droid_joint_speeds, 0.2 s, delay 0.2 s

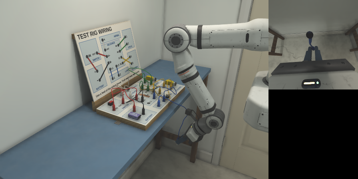R joints -12 89 126 7 -75 6, 419 46 659, 64 1 -77, 2 -100 1, 11. Torso joints 613. Base. Camera 138 908 1346, 48 -77 -43, -85 -53 0

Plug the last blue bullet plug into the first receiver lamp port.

[0.77, -0.57, 0.46, -0.94, 0.20, -0.86, 1.00, 0.000, 0.000, 0.000, 0.00]
